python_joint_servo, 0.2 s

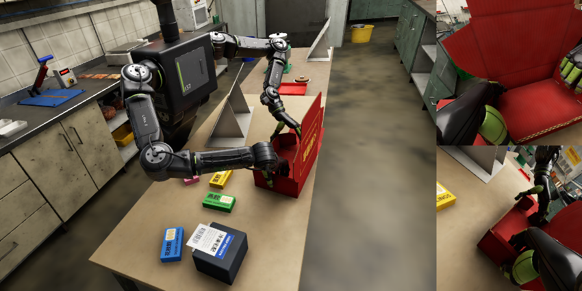R joints 57 34 -71 81 96 -65 -70, 472 -87 822, 7 2 -100, -24 97 0, 14, tips 17 31 123, 26 62 126, 5 59 124, -12 56 120, -28 57 109. L joints 67 55 -107 121 6 -45 122, 432 121 837, 9 -49 -87, -99 -12 -4, 96, tips 15 17 119, 21 -112 120, 4 -115 120, -9 -111 119, -30 -111 98. Torso joints 438. Base. Camera 782 -686 1455, -55 62 -56, 80 59 -14
right.servo_j([0.993, 0.586, -1.239, 1.418, 1.672, -1.133, -1.216])
right.gripper.move(0.014)
right.move_thumb(0.017, 0.031, 0.123)
right.move_index(0.026, 0.062, 0.126)
right.move_middle(0.005, 0.059, 0.124)
right.move_ring(-0.012, 0.056, 0.120)
right.move_little(-0.028, 0.057, 0.109)
left.servo_j([1.178, 0.966, -1.871, 2.118, 0.108, -0.789, 2.123])
left.gripper.move(0.096)
left.move_thumb(0.015, 0.017, 0.119)
left.move_index(0.021, -0.112, 0.120)
left.move_middle(0.004, -0.115, 0.120)
left.move_ring(-0.009, -0.111, 0.119)
left.move_little(-0.030, -0.111, 0.098)
torso.move(0.438)
base.move(0.000, 0.000, 0.000)

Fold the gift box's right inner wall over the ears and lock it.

right.servo_j([0.976, 0.625, -1.242, 1.504, 1.590, -1.051, -1.192])
right.gripper.move(0.011)
right.move_thumb(0.017, 0.033, 0.123)
right.move_index(0.026, 0.060, 0.125)
right.move_middle(0.005, 0.057, 0.124)
left.servo_j([1.174, 0.965, -1.870, 2.111, 0.115, -0.784, 2.131])
left.move_thumb(0.015, 0.016, 0.120)
left.move_index(0.021, -0.113, 0.119)
left.move_ring(-0.012, -0.110, 0.119)
left.move_little(-0.028, -0.108, 0.100)
